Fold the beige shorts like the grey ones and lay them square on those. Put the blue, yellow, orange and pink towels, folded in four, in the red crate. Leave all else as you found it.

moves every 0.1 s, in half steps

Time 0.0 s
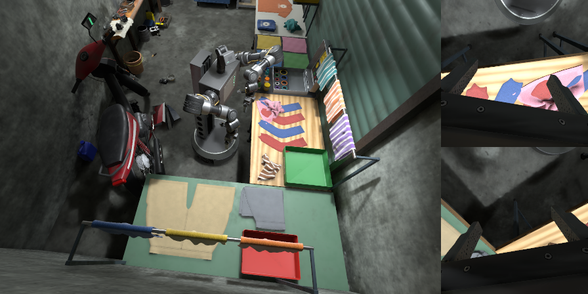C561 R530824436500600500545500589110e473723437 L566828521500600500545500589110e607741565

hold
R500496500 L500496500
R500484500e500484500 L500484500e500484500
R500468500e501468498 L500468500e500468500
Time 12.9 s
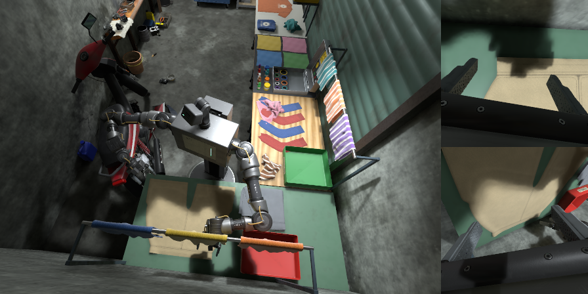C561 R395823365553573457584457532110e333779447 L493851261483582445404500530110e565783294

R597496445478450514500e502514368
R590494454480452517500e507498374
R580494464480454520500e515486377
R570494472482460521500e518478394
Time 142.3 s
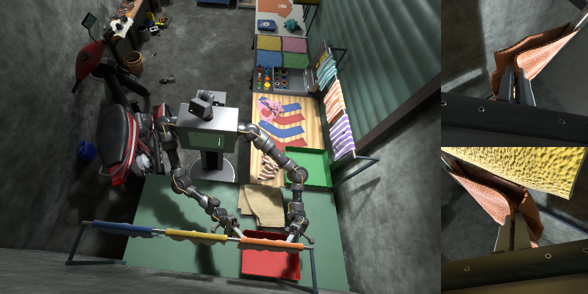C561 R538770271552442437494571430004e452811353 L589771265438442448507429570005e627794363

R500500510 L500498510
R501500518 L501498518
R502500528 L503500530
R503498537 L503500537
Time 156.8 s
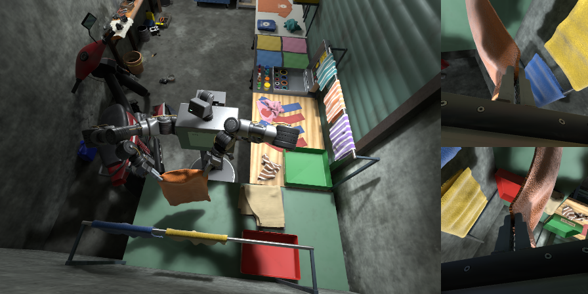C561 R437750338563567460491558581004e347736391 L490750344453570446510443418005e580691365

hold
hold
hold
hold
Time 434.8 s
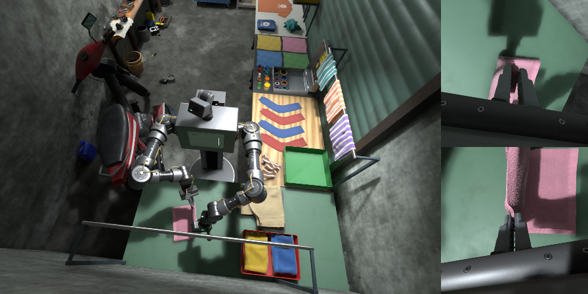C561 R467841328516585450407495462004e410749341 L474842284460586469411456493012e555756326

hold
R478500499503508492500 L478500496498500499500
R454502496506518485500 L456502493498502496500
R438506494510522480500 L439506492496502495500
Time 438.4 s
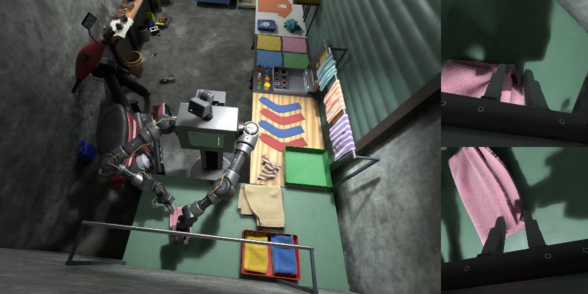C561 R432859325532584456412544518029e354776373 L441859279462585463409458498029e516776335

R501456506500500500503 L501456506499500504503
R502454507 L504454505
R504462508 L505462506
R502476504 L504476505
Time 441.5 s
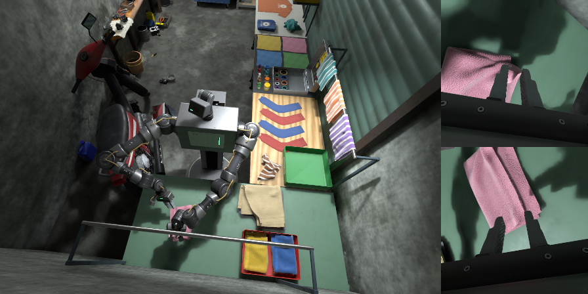C561 R433850326532584456412544518032e353769373 L440852282472589465405468494020e513794341

L492514511503496482500
L499506502
L503504500
hold
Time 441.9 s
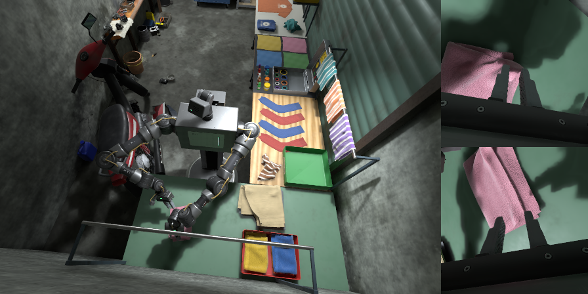C561 R433850326533584456412544518032e353769373 L439854283480592466403475492017e506790343

hold
hold
hold
hold
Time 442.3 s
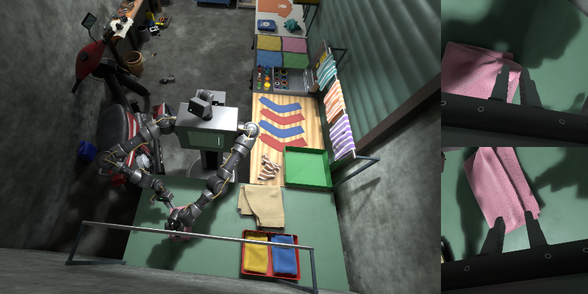C561 R432850326533584456412544518032e353769373 L438854283480592466403475492017e506790343

L501504498499500502505
L501510498
L500516497496500502500
L499520494493502502492
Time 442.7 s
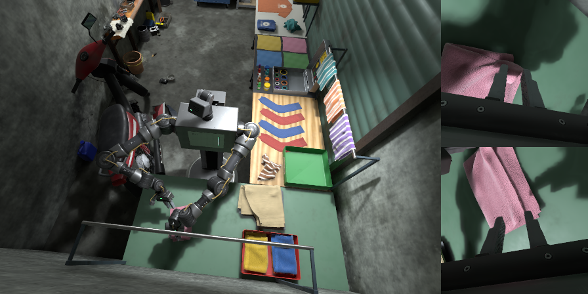C561 R433850326533584456412544518032e353769373 L438857283478591464404474493022e507792343

L499522494492502504500
L501520496494502505500
L502520494
L504518491
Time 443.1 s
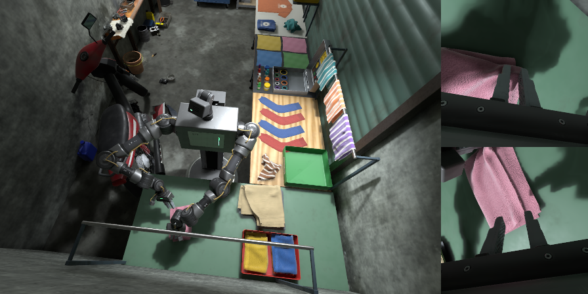C561 R433850326533584456412544518032e353769373 L439861281476589461404472495014e510797343

L501516491
L500516493
L502512494
L502506497
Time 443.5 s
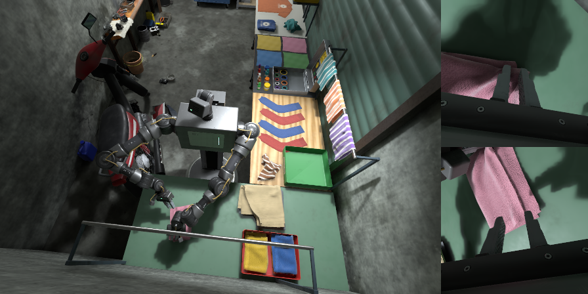C561 R433850326533584456412544518032e353769373 L439863280476589461404472495014e509796344

L502496497
L501486498500498500503
L502474501502494501500
L502466507502490504508
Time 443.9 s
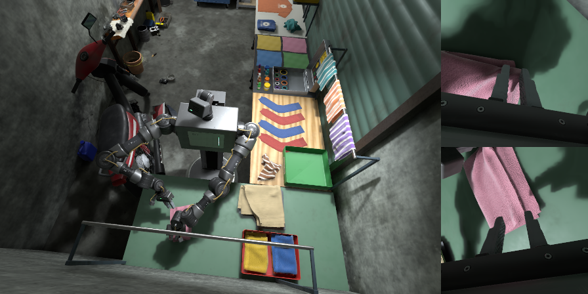C561 R433850326533584456412544518032e353769373 L439860280476589461405471492022e509796344

L506454512504488505500
L509450519504486505500
L509450519504488505500
L508462516502492504500
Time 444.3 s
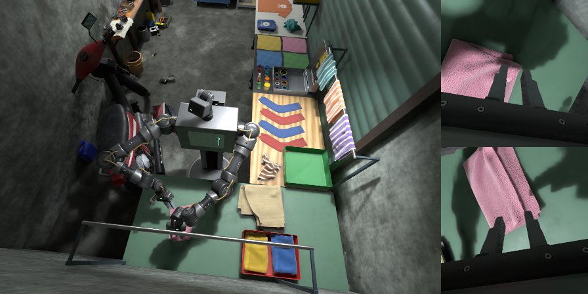C561 R433850326533584456412544518032e353769373 L441850283476589461407467483022e513797342

L506478509500496503500
hold
hold
hold
hold
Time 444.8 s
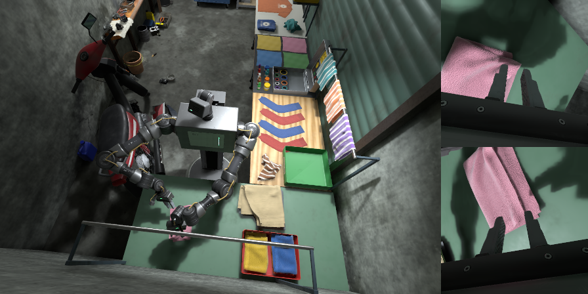C561 R433850326533584456412544518032e353769373 L441849284476589460407467482022e515797341

R494494501501506498500 L501500508504492501504
R488488499505510494503 L503502517508484503507
R480480497507518488500 L502504528508476506500
R474476496508522486500 L504504535510470507505
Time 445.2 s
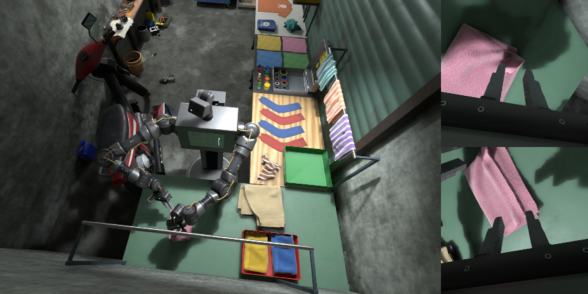C561 R430847326533583456417548527035e351768375 L441849288478590462411465469034e514799342

R471474496509524484500 L505504538511468508500
R474476496511524485500 L506504536511468508500
R482484497507516490500 L504504522509480504500e495502504
L501502508504492501500e499472487
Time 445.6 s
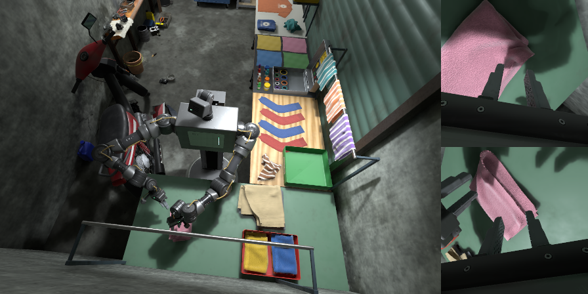C561 R425843325534583456425553541035e347766380 L442850294480591464420464452034e512803345

Le504456478
Le504454478
Le505454479
L502498501e504454481
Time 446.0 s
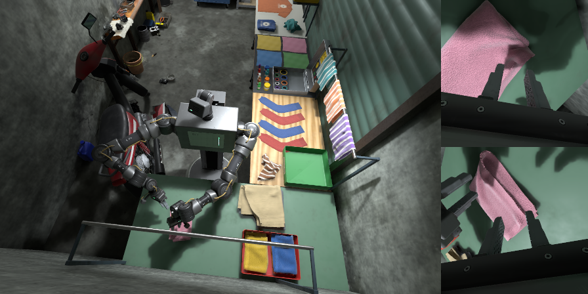C561 R425843325534583456426553541035e347766381 L442850294481591464420464451034e513794341

Le502456484
Le499456487
Le501456488
Le500454490
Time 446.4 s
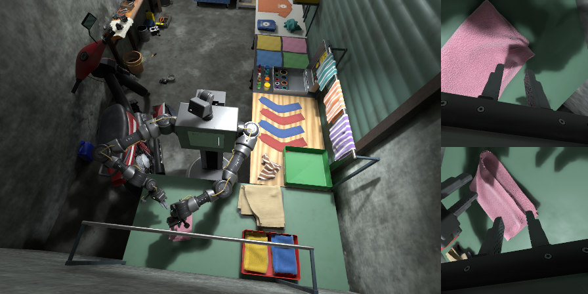C561 R425843325534583456425553541035e347766381 L442850294481591464420464451034e513785338

Le499456492
Le498454493
R498498499501502498500 L500500503502498501504e495462496
R490490497505510494500 L502500514505486504500e496478499
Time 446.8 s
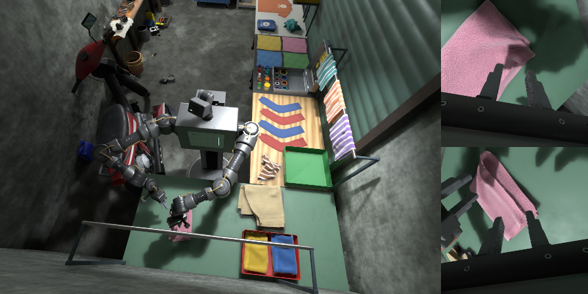C561 R425843325534583456426553541035e347766381 L442850294481592464421464451036e513776337

R478480496507520488503 L503502530508474506505e500496500
R471474496509524484500 L505506541511468508500
R468472496509526484504 L505504541514466508504
R469474495509526484500 L505504538514466508500
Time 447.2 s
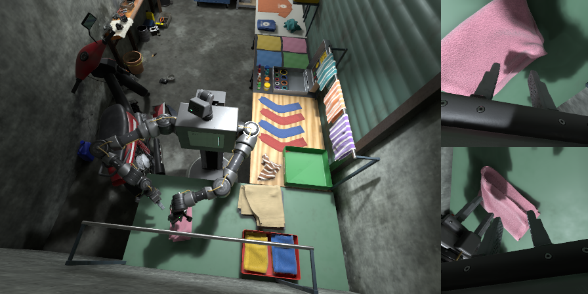C561 R419838324536582455441557557039e344764386 L443851302484593468437465430045e513777337

R472474494510526483500e486482529 L505504538514466508504
R472474494512524484500e487484528 L506506539512466507500e499502502
R472474494511524485500e487488528 L506506539511466508503e501492498
R471474496509526484500 L505504538511466508500e501490498
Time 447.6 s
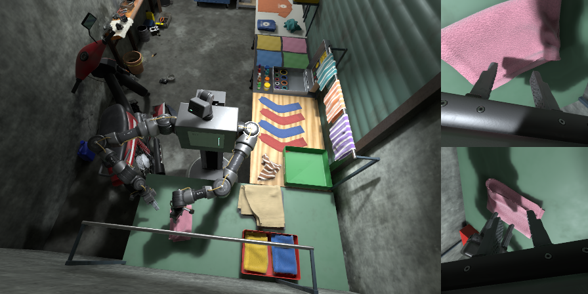C561 R413832323537581454459558570039e341761392 L444852310485595473458469415052e513778337

R469474495509526484503 L505506541514466508504e501494498
R469474495510526483500 L503504540514466508500e501494498
R470474493512524484504 L505504538514466508504e501496498
R472474494511524485500 L505504538512466507500e504492498
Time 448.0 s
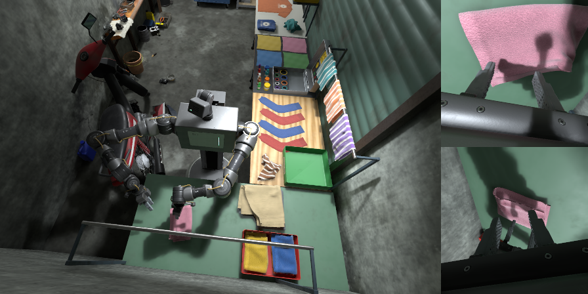C561 R406827321538580454480556580043e339760398 L445853318486597478482476405060e513777336

R472474494509526484500 L506506539511466508504e505494496
R471474496509526484500 L505506541511466508500e505494496
R471474496509524484500 L505504538514466508500e505492496
R476478495508520489500 L502502531512472507500e505492496
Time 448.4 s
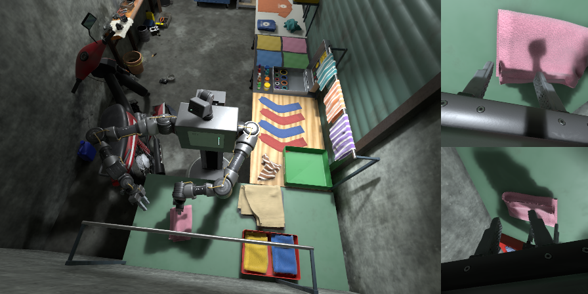C561 R400822321539579452501552586043e337759403 L446854326485597483507484402064e514775336

R484484495507514490500 L502502521508480506500e505494496
R492492497504508495500 L502502511503490502500e500500500
hold
L500500503
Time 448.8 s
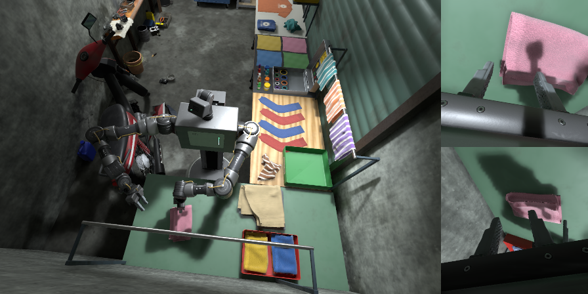C561 R399820320539579452507550586043e336758404 L446855328485598484514486402064e515775335

hold
hold
R500500500 L500514500e497496500
L498528499e493498502
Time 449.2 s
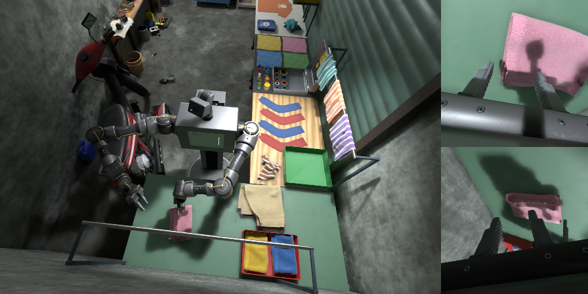C561 R399820320539579452507550586043e336758404 L446855328485598484513486402064e515775335

L497542500e491512506
L496546499e492524507
L497544500
L500532500
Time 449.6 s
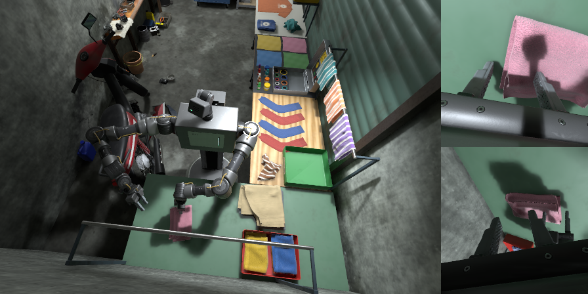C561 R399820320539579452507550586043e336759404 L445864328485598484513486402064e513779337

L500522500
L500516500
L500510500500500500503
L501506498500500500494
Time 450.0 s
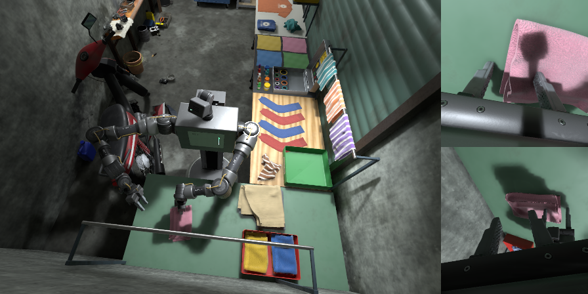C561 R399820320539579452507550586043e336758404 L445868328485598484513486402064e513781337

R500500500 L502504497
L503504492497500500483
L503502490496500499500
L501502491494500498490
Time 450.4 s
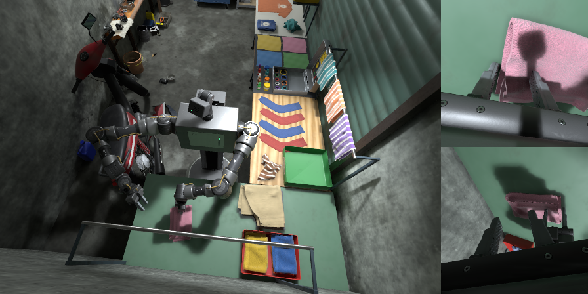C561 R399820320539579452507550586043e336758404 L445868327485597481513483402045e513781337

L501504491493500500500
L500504493491500499490
L503504490488500499500
L501504491488500499492
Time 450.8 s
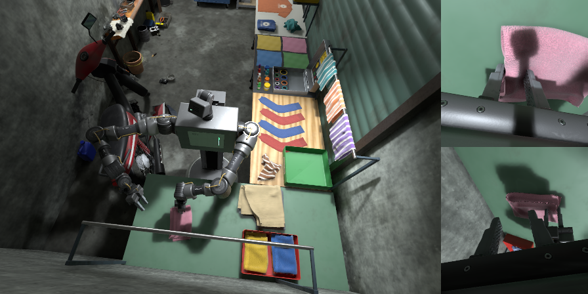C561 R399820320539579452507550586043e336758404 L446868325486595474513476404028e512780338

L503504490484500498500
L501504491478500496492
L501504491474500496500
L501506491471500496494
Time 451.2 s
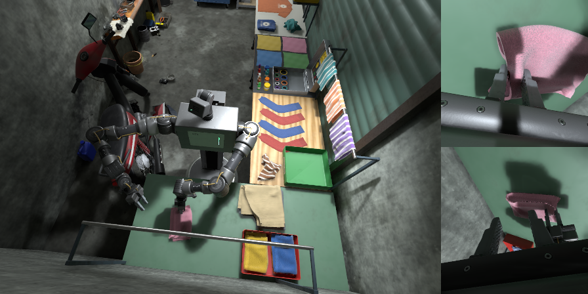C561 R399820320539579452507550586043e336758404 L446868323488591461512463408022e509780339

L503506490468500496500
L503506490469500495500e474524523
L502508487478500496500e485528517
L501510488488500499491e497524508
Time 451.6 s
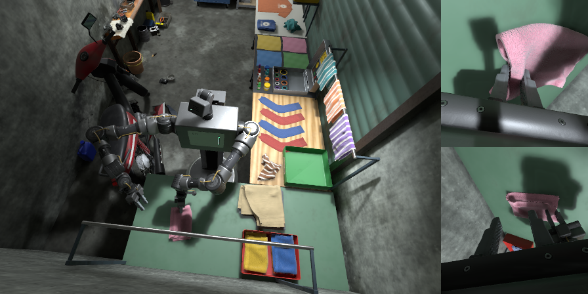C561 R399820321539578452507550586043e336758404 L446867323490582444511445417014e504783343

hold
L500508493497500500493
L500508493500500500493
L500506493500500500494
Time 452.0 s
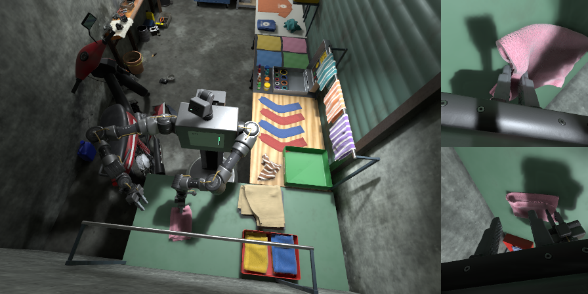C561 R399820321539579452507550586043e336758404 L446867323490582443511444418013e504785343

L500506493500500500494
L500506493500500500494
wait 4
L504500491502498501500
L507492488506498502500
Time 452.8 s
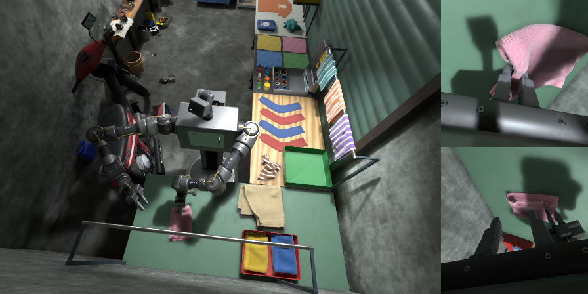C561 R399820321539579452507550586043e336758404 L446867323490582444511444418013e504784343

L511480485510500503500
L512468484515500503500
L511460485516500502500
L511456485516500502500e526452477
